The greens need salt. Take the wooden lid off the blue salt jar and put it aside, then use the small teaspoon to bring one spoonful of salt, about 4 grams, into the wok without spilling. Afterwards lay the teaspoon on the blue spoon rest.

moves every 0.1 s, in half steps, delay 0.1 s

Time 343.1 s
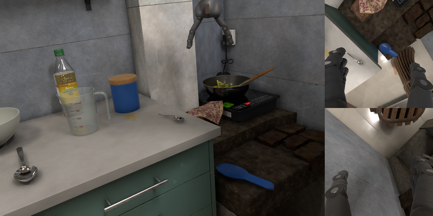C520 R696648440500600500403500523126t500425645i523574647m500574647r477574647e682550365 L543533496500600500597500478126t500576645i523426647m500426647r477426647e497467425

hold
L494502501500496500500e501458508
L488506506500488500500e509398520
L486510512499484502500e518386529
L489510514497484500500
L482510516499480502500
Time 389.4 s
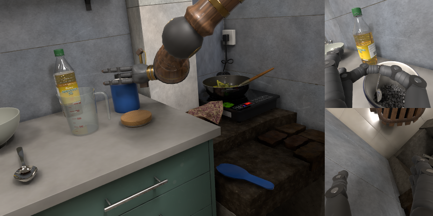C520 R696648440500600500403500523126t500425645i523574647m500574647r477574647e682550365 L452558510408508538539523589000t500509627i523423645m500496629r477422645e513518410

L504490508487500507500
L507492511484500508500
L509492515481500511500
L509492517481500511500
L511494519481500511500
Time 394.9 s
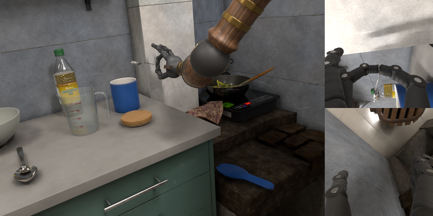C520 R696648440500600500403500523126t500425645i523574647m500574647r477574647e682550365 L491555538431494572480597488000t500509628i523423645m500496629r477422645e530533413

L586520540500532500500
L585522541500530500500
L585520541500528500500
L584520539500526500500
L584518539500526500500
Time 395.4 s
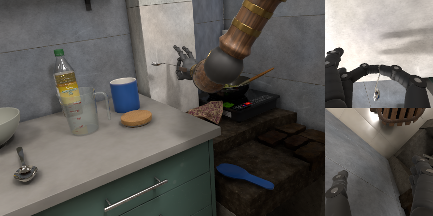C520 R696648440500600500403500523126t500425645i523574647m500574647r477574647e682550365 L517561550457494590477597495000t500509628i523423645m500496629r477422645e539539415

L584518539500524500500
L584516539500522500500
L586516540498522499500
L587514538498520499500
L585512537500520500500
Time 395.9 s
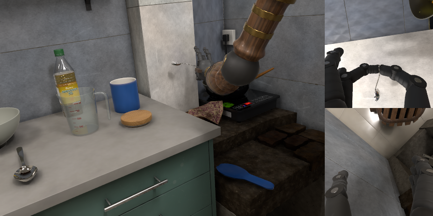C520 R696648440500600500403500523126t500425645i523574647m500574647r477574647e682550365 L541567561478495597477597500000t500509628i523423645m500496629r477422645e551542423

L584510536500520500500
L585508534499520502500
L586506533499520502500
L586504533500520500500
L586504533500520500500
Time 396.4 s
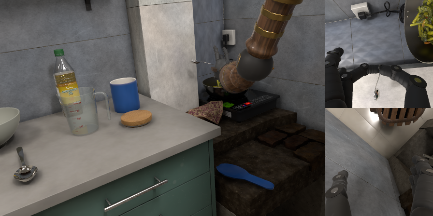C520 R696648440500600500403500523126t500425645i523574647m500574647r477574647e682550365 L565570570495495600477597504000t500509628i523423645m500496629r477422645e564543432

L586502533500520500500
L586500530500522500500
L584500529500522500500
L579500526499522502500
L573498524499520502500
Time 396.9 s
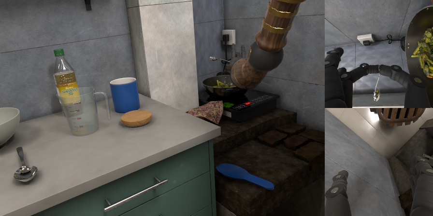C520 R696648440500600500403500523126t500425645i523574647m500574647r477574647e682550365 L589571579514495599479597508000t500509628i523423645m500496629r477422645e575539443

L562498518500518500500
L552498515500516500500
L538500513500512500500
L527498508500508500500
L513498503
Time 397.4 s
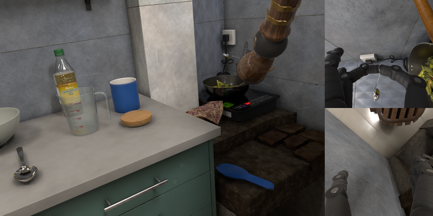C520 R696648440500600500403500523126t500425645i523574647m500574647r477574647e682550365 L605571584529495596480597512000t500509628i523423645m500496629r477422645e582532454

hold
L500498500500502500500
hold
hold
hold
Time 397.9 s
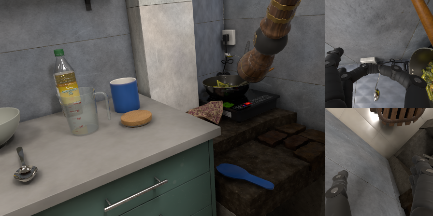C520 R696648440500600500403500523126t500425645i523574647m500574647r477574647e682550365 L607570585531495595481597512000t500509628i523423645m500496629r477422645e583530456

hold
hold
hold
hold
hold
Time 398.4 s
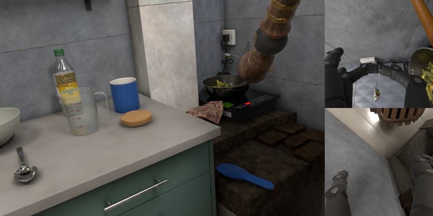C520 R696648440500600500403500523126t500425645i523574647m500574647r477574647e682550365 L607570585531495595481597512000t500509628i523423645m500496629r477422645e583530456

L498494509496490489500
L498488519492480478500
L502486520490480474500
L503488515490484471500
L502490514489488469500
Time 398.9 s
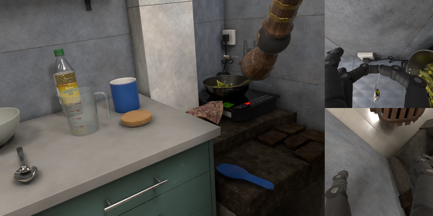C520 R696648440500600500403500523126t500425645i523574647m500574647r477574647e682550365 L607569588521496598493600505000t500509628i523423645m500496629r477422645e586530456

L499490514490490467500
L496490512493490467500
L494492511493490467500
L493492509493492467500
L491490508496492466500
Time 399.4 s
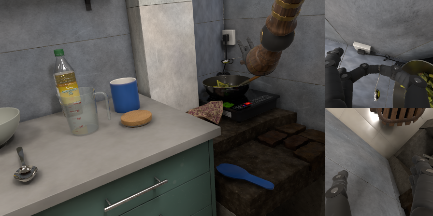C520 R696648440500600500403500523126t500425645i523574647m500574647r477574647e682550365 L606567592510500600524597498000t500509628i523423645m500496629r477422645e589528458

L489492507496490466500
L488492508496490466500
L485492509496492466500
L484492508499490466500
L481492505499490466500
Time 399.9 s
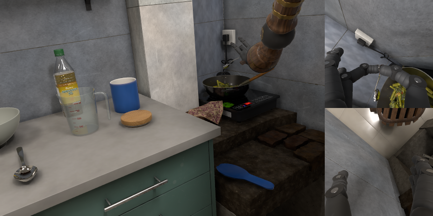C520 R696648440500600500403500523126t500425645i523574647m500574647r477574647e682550365 L603564594502502600554584497000t500509628i523423645m500496629r477422645e590527459

L479492507499490466500
L475490506500490467500
L475488506502488468500
L473490505503488467500
L473490505503488467500
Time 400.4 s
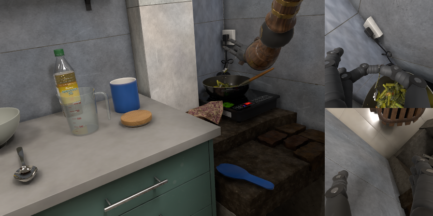C520 R696648440500600500403500523126t500425645i523574647m500574647r477574647e682550365 L596562596493503600578563504000t500509628i523423645m500496629r477422645e589526460

L470490502503488467500
L472488500503488467500
L472490500505486468500
L472492500505486468500
L470492499506486467500
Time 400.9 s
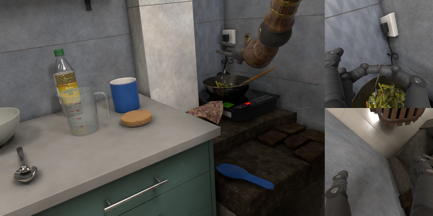C520 R696648440500600500403500523126t500425645i523574647m500574647r477574647e682550365 L588560597482503598592535515000t500509628i523423645m500496629r477422645e588526460

L470494496506486467500
L470496496505486468500
L470496496505486468500
L471498495506486469500
L471502495506484469500
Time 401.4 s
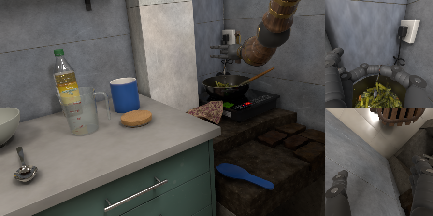C520 R696648440500600500403500523126t500425645i523574647m500574647r477574647e682550365 L580559596471506596596504529000t500509628i523423645m500496629r477422645e587526460

L469502494505484468500
L469502494505484468500
L469506491504484470500
L471506492504484470500
L471508492505484468500
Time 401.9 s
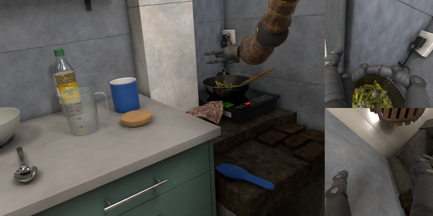C520 R696648440500600500403500523126t500425645i523574647m500574647r477574647e682550365 L571560594460512591587474542000t500509628i523423645m500496629r477422645e585526460

L473508492504484470500
L484504495502490481500
L494500498
hold
hold
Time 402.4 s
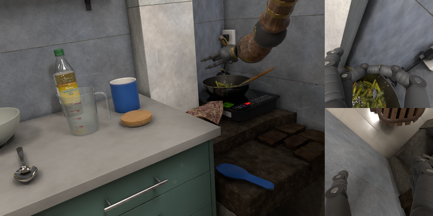C520 R696648440500600500403500523126t500425645i523574647m500574647r477574647e682550365 L566562593454518587575456549000t500509628i523423645m500496629r477422645e584526461

hold
hold
hold
hold
hold
